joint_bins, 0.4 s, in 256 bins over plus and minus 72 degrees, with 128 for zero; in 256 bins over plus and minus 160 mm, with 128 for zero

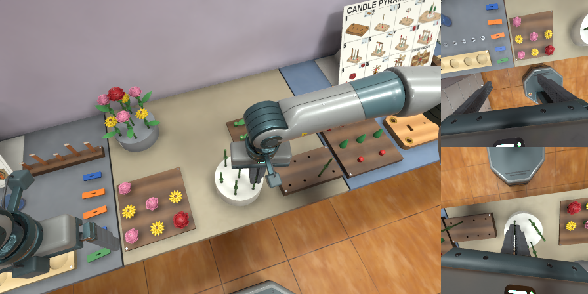R joints 107 24 -100 111 -77 83 -81, 528 -61 138, 0 -2 -100, 26 96 -2, 5. L joints -19 129 27 124 123 -73 45, 442 354 244, 0 0 -100, 0 -100 0, 128. Torso joints 596. Base. Camera 298 90 793, 47 -12 -88, -29 -96 -2

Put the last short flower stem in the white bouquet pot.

126 128 127 128 126 127 128 0 128 128 128 128 128 128 128 255 128 128 128 128
